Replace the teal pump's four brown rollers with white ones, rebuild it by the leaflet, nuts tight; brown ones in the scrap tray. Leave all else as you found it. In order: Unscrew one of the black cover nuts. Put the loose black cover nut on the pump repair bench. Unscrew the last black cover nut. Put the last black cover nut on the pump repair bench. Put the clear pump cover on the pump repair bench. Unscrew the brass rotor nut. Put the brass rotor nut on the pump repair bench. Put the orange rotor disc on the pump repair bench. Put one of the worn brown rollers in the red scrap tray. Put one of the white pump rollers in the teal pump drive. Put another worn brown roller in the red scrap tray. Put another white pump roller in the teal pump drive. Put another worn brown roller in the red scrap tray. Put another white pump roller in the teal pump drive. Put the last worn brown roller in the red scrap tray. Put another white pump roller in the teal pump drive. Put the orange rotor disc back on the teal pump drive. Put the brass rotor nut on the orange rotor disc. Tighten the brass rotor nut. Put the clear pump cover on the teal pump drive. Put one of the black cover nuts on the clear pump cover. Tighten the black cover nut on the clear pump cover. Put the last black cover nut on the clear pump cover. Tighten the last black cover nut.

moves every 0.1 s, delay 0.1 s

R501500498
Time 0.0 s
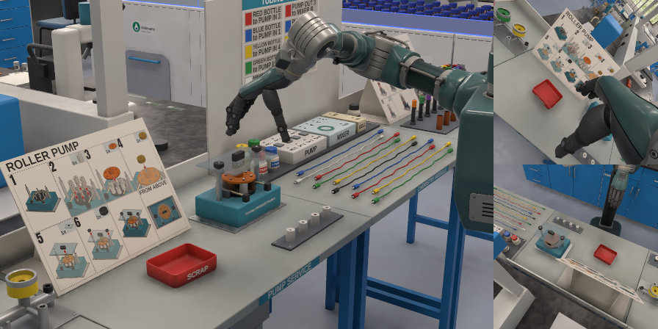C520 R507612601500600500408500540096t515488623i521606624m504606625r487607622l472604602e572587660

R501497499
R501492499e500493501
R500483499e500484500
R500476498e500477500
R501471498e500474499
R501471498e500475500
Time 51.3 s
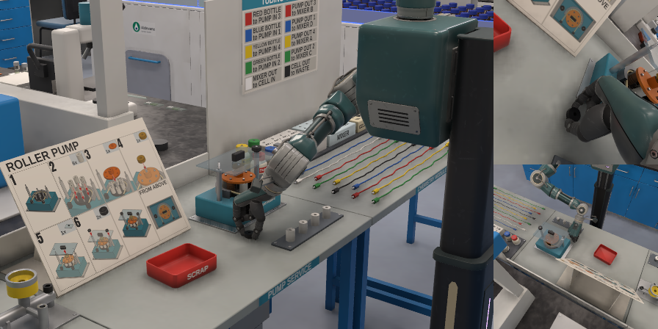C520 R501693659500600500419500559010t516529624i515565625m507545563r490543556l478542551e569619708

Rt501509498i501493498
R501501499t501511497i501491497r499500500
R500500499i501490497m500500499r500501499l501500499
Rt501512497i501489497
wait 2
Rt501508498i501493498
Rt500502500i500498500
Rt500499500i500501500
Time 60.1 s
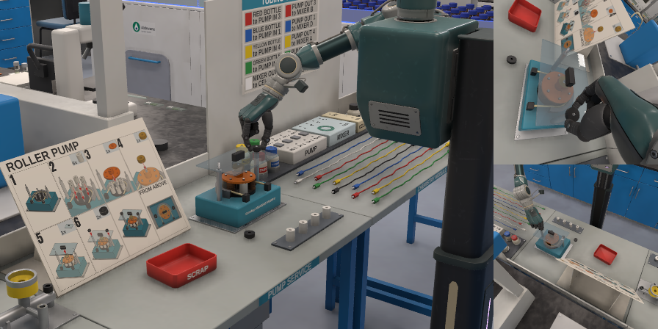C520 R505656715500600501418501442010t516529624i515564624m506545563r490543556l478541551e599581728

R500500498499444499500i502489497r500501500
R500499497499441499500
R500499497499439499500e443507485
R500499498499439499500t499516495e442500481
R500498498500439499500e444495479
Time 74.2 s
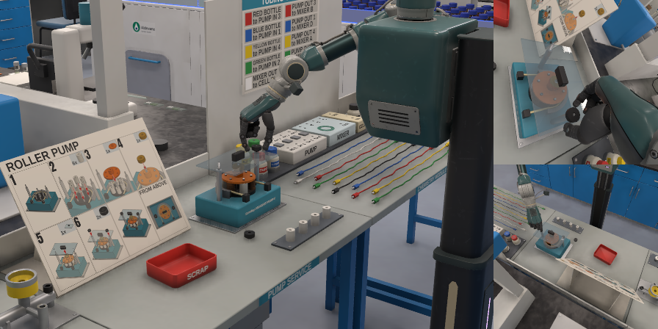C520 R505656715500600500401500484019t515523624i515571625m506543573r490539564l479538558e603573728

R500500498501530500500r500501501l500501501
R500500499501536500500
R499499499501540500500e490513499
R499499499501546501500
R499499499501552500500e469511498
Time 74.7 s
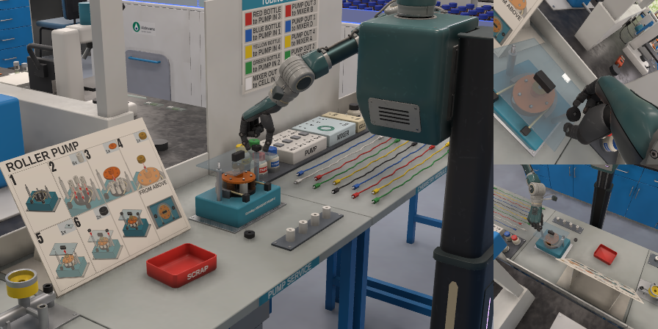C520 R505656714501600499411501545019t515523624i515571625m506543574r490540566l478539559e600577728

R499498498501557500500
R499498499502559500500e450509492
R500499499502560499500
R500499499501560499500t500501500e451511486
R501500498500554499500t500505500i500495500
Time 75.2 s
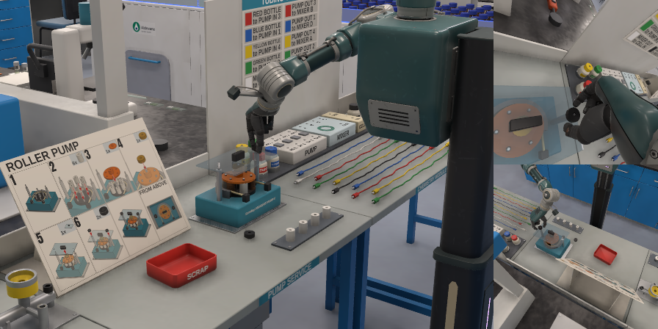C520 R505656715499600500478500598019t515523624i515571625m506543574r490540566l478539559e582582726

R501499498501544499500
R501500498501529498500t500505500i500495500
R501500498500514499500t500502500
Rt500504499i500495499m500500499
Rt500509497i501490497m500500497r500500497l501500498
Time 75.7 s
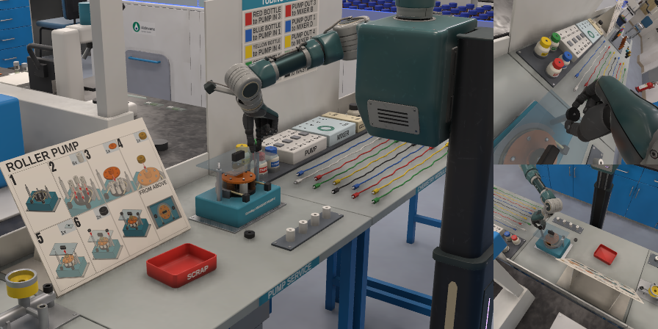C520 R505656714500600500542500591012t515528624i515567626m506543574r490540566l478539559e569587720

Rt501510497i502489497
R500499498500494500500t501510497i502488497m500500497r500500497l501501497
R500499498500474500500t500510497m500500497r500500497
R500499498500454500500m500500497l501500498e529484513
R501499498499443500500t499505499i500493498m500500497r500500497l500500498
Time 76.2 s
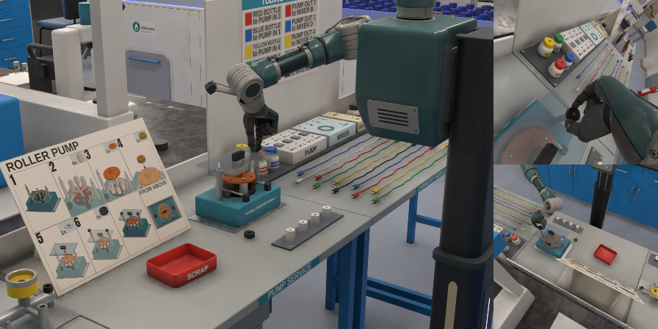C520 R505656714500600500530500595009t516530624i516565625m506543570r490540562l479540556e571586721

R501499498499440500500t499506499m500500497r500500497l500500498
R501500498499439500500t500508499i501491498m500500497l500500498e552488512
R501500498499439500500t500510497i502489497m500500497r500501497l500501498
R501500498499440500500t500511497i502487497m500500497l500501498
R501501498499443500500t499513496i502486496m500501498
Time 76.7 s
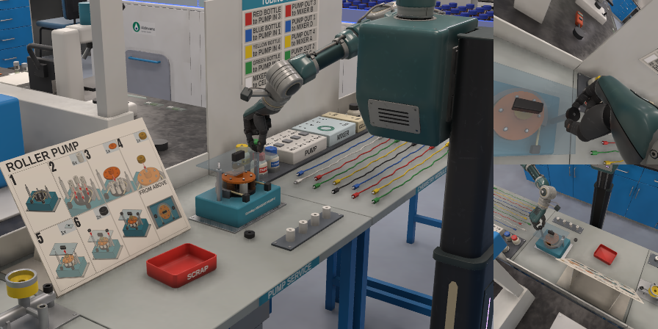C520 R505656714501600500434501576010t516530624i515565625m506544565r490540558l479540553e593579728

R500500498499453501500t499513496i502484495r499501499l500501499
R500500499499464501500m500501499l500501499
R500500499499470501500t500513496r500501499
R500500499499472500500t500507498i501492498r500501499
R500500499499473500500t500505499i501494499e492484499
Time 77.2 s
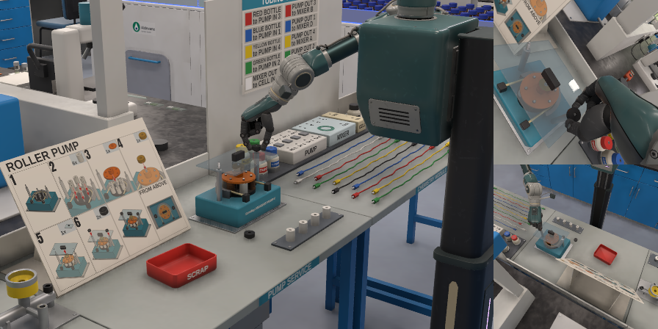C520 R505656714501600500400501504010t515530624i515564625m506545563r490542556l478542551e603573728

R500500499500474500500e496498500
R500499499500474500500t500507498i501493498m500500501r500500501
R500500499499474500500t499510498i501492498
R500500499499471500500t499512497i502490497r500501500e499531499
R500500498500463500500t499513497i502489497e493540498
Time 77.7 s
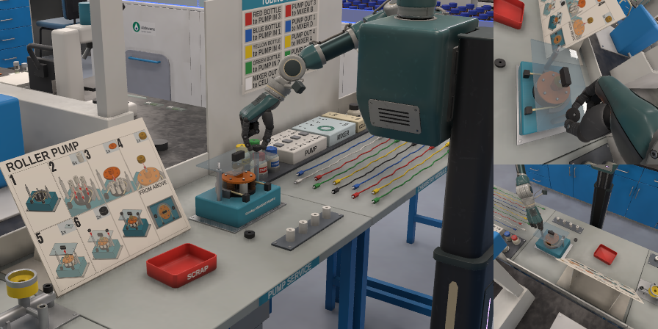C520 R505656714501600500408501460011t516528624i515564625m506545563r490542557l478542551e602578728

R500500498499454500500t499516495i502487496m500500499
R500500499499447500500
R499499499499442500500
R499499498499440500500i502486496e445509488
R499499498499439500500
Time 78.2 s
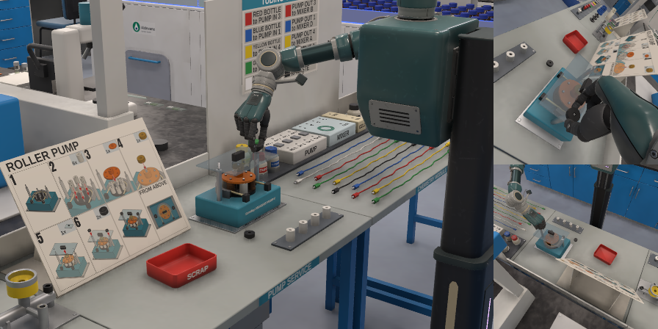C520 R505656715500600500459500409010t517530624i515564625m507545562r490543556l478542551e590588726

R499498498500439499500e441496481
R499498498500440499500t498512497i502488497
R499498498501450499500t499505499i501495499e457493482
R499498497500465499500t500499500i500500499
R500498498501497499500t499499500i500501500
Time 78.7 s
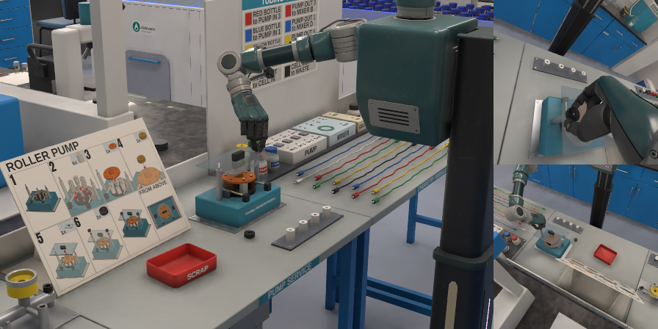C520 R505656715500600499554500416010t518529624i516565625m507545562r490543556l478542551e565588718

R500499498501531499500t498498500i499501500
R502500499502553500500t499498500i500502500e538503518
R503500499501559500500t500497500i500502500
R502499498501560500500i500502500e552498518
R501500498500560500500t499498500i500502500m500499503r500499502l500499501
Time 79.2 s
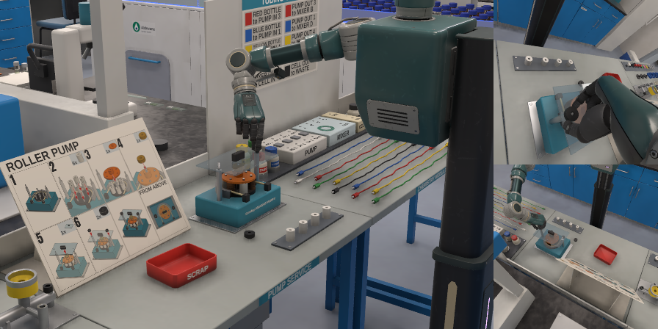C520 R505656714500600500500500400016t517525624i515568625m507545562r490543556l478542551e581588725

R501500498501560500500m500499506r500498503l501498503
R501500498501559501500r500499503l501497504e549489508
R501499498501552501500t499499500i500501500m500500506r500498506l501499505
R500499498500543501500m500500506r500499505l500499503e527483502
R500499498501537501500r500499505l500500502
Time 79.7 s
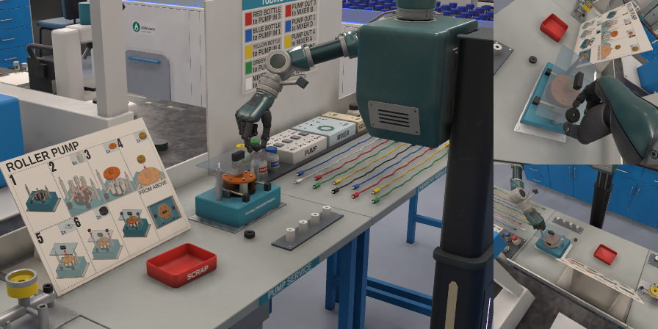C520 R505656715501600500422501437018t516524624i515570625m507543569r490541560l479539555e600583728

R500499498501534501500t499500500r500500502l500500502e510482501
R501500498501532501500m500500502r500500502
R500499498500530500500l500500502e501486500
R500499497500529500500
R500500497500530500500
